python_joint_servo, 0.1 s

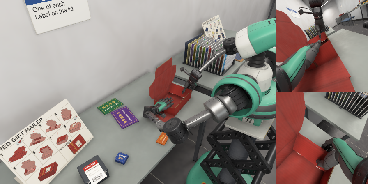R joints 94 36 -112 113 54 -84 168, 469 -102 52, 26 35 -90, 28 -92 -27, 38, tips 16 22 124, 20 74 125, 4 75 125, -13 75 122, -28 77 109. L joints 51 52 -69 80 138 -56 -89, 456 136 6, -9 -47 -88, -15 88 -46, 27, tips 52 -105 74, 26 -140 101, 5 -153 102, -18 -145 97, -40 -123 84. Torso joints 251. Base. Camera -134 969 930, 58 -56 -59, -72 -69 -6
right.servo_j([1.647, 0.630, -1.950, 1.980, 0.939, -1.459, 2.937])
right.gripper.move(0.038)
right.move_thumb(0.016, 0.022, 0.124)
right.move_index(0.020, 0.074, 0.125)
right.move_middle(0.004, 0.075, 0.125)
right.move_ring(-0.013, 0.075, 0.122)
right.move_little(-0.028, 0.077, 0.109)
left.servo_j([0.888, 0.907, -1.205, 1.391, 2.416, -0.985, -1.556])
left.gripper.move(0.027)
left.move_thumb(0.052, -0.105, 0.074)
left.move_index(0.026, -0.140, 0.101)
left.move_middle(0.005, -0.153, 0.102)
left.move_ring(-0.018, -0.145, 0.097)
left.move_little(-0.040, -0.123, 0.084)
torso.move(0.251)
base.move(0.000, 0.000, 0.000)

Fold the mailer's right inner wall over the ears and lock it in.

right.servo_j([1.638, 0.589, -1.968, 1.950, 0.928, -1.509, 2.956])
right.gripper.move(0.036)
right.move_thumb(0.015, 0.023, 0.124)
right.move_index(0.021, 0.074, 0.125)
right.move_ring(-0.013, 0.072, 0.122)
right.move_little(-0.028, 0.074, 0.109)
left.servo_j([0.879, 0.884, -1.213, 1.350, 2.415, -0.997, -1.567])
left.gripper.move(0.028)
left.move_thumb(0.051, -0.104, 0.076)
left.move_index(0.026, -0.143, 0.097)
left.move_ring(-0.017, -0.145, 0.097)
left.move_little(-0.040, -0.122, 0.086)
